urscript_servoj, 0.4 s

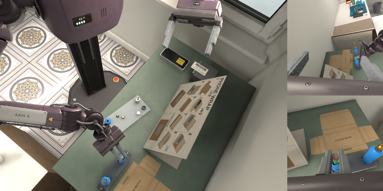R joints 50 51 -84 109 -9 -48 -94, 558 -121 156, 74 16 -65, 21 -98 0, 13. L joints 46 74 -2 136 -64 13 -99, 441 141 567, 58 -69 -42, -81 -43 -41, 110. Torso joints 801. Base. Camera 635 -167 974, -29 30 -91, 53 84 10
servoj([0.8651, 0.8944, -1.4711, 1.8985, -0.1515, -0.8426, -1.6476]) # right
rq_move(225) # right
servoj([0.7987, 1.2860, -0.0304, 2.3761, -1.1146, 0.2286, -1.7308]) # left
rq_move(0) # left
set_torso([0.801])
set_base([0.000, 0.000, 0.0000])

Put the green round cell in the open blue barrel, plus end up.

servoj([0.8446, 0.8653, -1.5218, 1.8378, -0.0499, -0.8138, -1.7030]) # right
rq_move(235) # right
